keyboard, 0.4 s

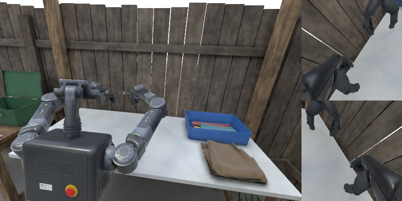R -129 471 1113, 2 99 12, -34 -11 93, 54, tips 15 12 124, 21 81 125, 4 81 126, -12 82 121, -28 84 110. L -338 473 1141, 1 99 12, -56 11 -82, 55, tips 15 -12 124, 21 -81 126, 4 -81 125, -13 -82 122, -28 -84 109. Base. Camera 641, 1 35 94, 100 -4 0

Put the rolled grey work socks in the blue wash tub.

R> x1 B 0 71 0.1
